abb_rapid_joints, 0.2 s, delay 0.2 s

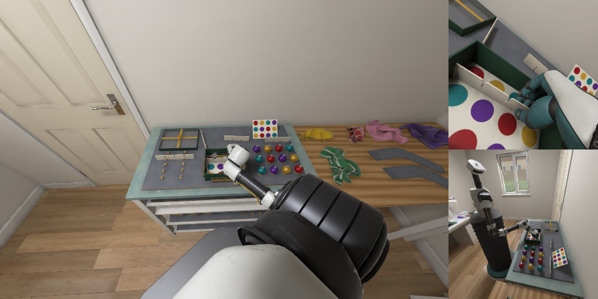R joints -9 26 104 -6 -62 53, 409 -427 50, 11 -5 -99, 77 -62 11, 6, tips 15 35 124, 24 56 125, 5 56 126, -10 43 56, -22 42 51. Torso joints 447. Base. Head -42 49. Camera 48 -57 717, 49 -44 -75, -67 -74 0
MoveAbsJ [-9.5,26.3,103.6,-6.3,-61.9,53.0], vmax, fine, tool0;
g_MoveTo 6.3;
Set_thumb [14.5,35.1,124.1];
Set_index [23.9,56.5,125.2];
Set_middle [5.2,56.4,125.7];
Set_ring [-10.0,42.9,56.4];
Set_little [-22.1,42.1,51.0];
Set_torso [447.4];
Set_base [0.0,0.0,0.0];
Set_head [-41.9,48.8];

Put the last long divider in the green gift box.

MoveAbsJ [-6.4,26.6,108.9,-4.8,-69.7,50.8], vmax, fine, tool0;
g_MoveTo 18.4;
Set_thumb [14.5,30.1,124.2];
Set_index [23.7,64.0,125.2];
Set_middle [6.1,63.4,125.7];
Set_ring [-9.9,39.5,63.0];
Set_little [-21.7,40.6,56.8];
Set_base [0.1,0.0,0.0];
